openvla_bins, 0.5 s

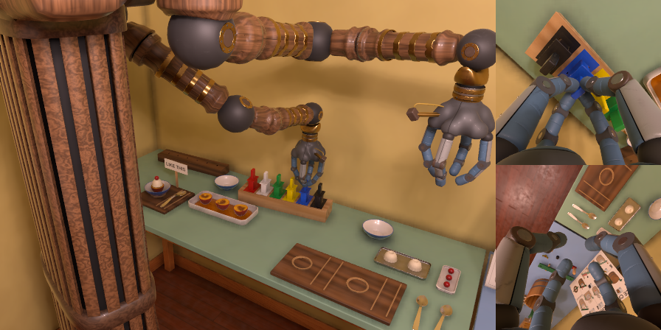R 466 20 959, -1 90 43, 72 -30 63, 55, tips 0 -37 179, 27 0 179, 0 37 179, -27 0 179. L 231 66 1634, -1 90 43, -42 38 -82, 16, tips 0 17 177, 12 0 178, 0 -19 177, -12 0 177. Base. Camera 898, 1 -90 -43

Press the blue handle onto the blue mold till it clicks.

128 128 128 128 128 128 72 128 128 128 128 128 128 128 128 128 128 128 128 128 128 128 128 128 128 54 128 163 144 172 128 161 128 85 156 85 127 159 128 128 128
